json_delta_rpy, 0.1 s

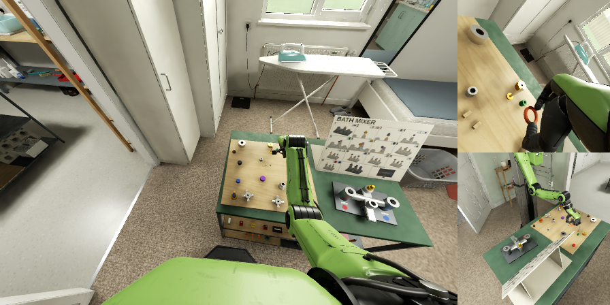R 647 -239 85, 4 -25 -97, 99 15 0, 14, tips 17 26 106, 17 66 108, 6 44 70, -10 41 62. Base. Camera 124 6 734, 60 5 -80, 9 -100 0

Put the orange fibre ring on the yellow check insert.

{"arm": {"position": {"x": -10.3, "y": -20.8, "z": 0.9}, "rotation": {"roll": 0.1, "pitch": -0.1, "yaw": -3.2}, "grip": 0.13}}
